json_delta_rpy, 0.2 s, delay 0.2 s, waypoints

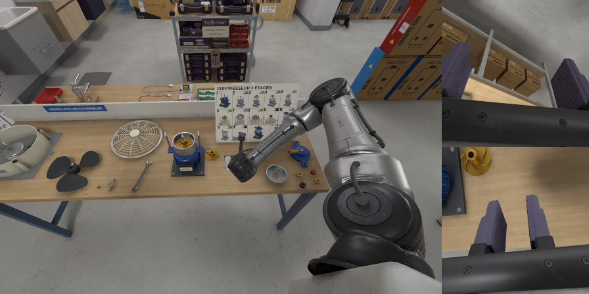R 347 -481 154, 37 -57 -74, -84 -54 -1, 26. L 580 193 589, 1 -2 -100, -56 -83 1, 94. Base. Head -62 52. Camera 195 -66 805, 29 -54 -79, -88 -47 0

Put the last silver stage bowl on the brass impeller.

{"right": {"position": {"x": -44.4, "y": -21.5, "z": -20.4}, "rotation": {"roll": -0.7, "pitch": 0.0, "yaw": -2.7}}, "left": {"position": {"x": 0.0, "y": 0.0, "z": -0.6}}, "base": {"forward": 0.0, "left": 0.1, "turn_left": 0.0}}
